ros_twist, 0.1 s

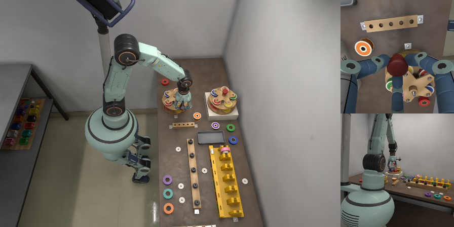R 357 41 169, 0 -1 -100, -80 60 0, 27, tips 0 -21 146, 19 10 146, -18 11 146. Base. Camera 243 -727 1290, 3 54 -84, 100 -5 0

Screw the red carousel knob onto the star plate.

twist: {linear: {x: -0.031, y: 0.142, z: 0.017}, angular: {x: 0.03, y: 0.04, z: 0.71}}
gripper: {position: 0.012}
thumb: {thumb_x: 0.000, thumb_y: 0.000, thumb_z: 0.000}
index: {index_x: 0.000, index_y: 0.000, index_z: 0.000}
middle: {middle_x: 0.000, middle_y: 0.000, middle_z: 0.000}
cmd_vel: {linear: {x: 0.000, y: 0.000}, angular: {z: 0.00}}
